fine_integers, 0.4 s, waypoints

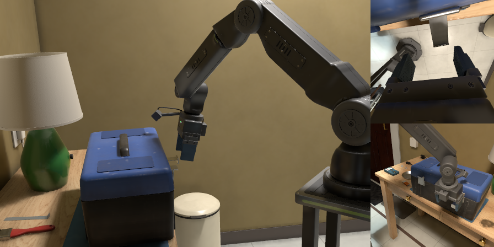R 519 -88 123, 15 16 -98, 74 -67 1, 81. Camera -220 798 496, 62 -75 -24, -78 -63 -5
51856,-8819,12276,-27772,-12363,-3138,8114

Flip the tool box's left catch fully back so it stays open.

45215,-2772,15724,-28225,-12541,-1677,9400
